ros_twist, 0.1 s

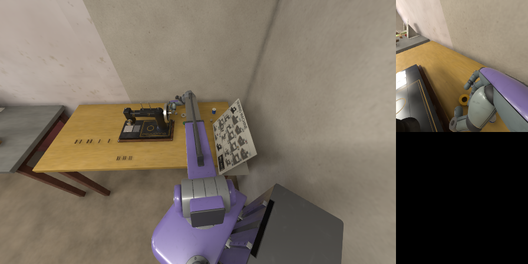R 676 -438 861, 13 72 -68, 94 -30 -14, 21, tips 16 20 105, 16 76 105, 6 36 87, -8 31 78, -18 32 71. Base. Head -55 52. Camera -1 107 1670, 35 -50 -79, -82 -58 0

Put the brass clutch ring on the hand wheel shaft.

twist: {linear: {x: 0.076, y: 0.015, z: -0.088}, angular: {x: -0.70, y: -0.16, z: 0.26}}
gripper: {position: 0.021}
thumb: {thumb_x: 0.000, thumb_y: 0.000, thumb_z: 0.000}
index: {index_x: 0.000, index_y: 0.000, index_z: 0.000}
middle: {middle_x: 0.000, middle_y: 0.000, middle_z: 0.000}
ring: {ring_x: 0.000, ring_y: 0.000, ring_z: 0.000}
little: {little_x: 0.000, little_y: 0.000, little_z: 0.000}
cmd_vel: {linear: {x: 0.000, y: 0.000}, angular: {z: 0.00}}
head: {pan: 0.00, tilt: 0.00}
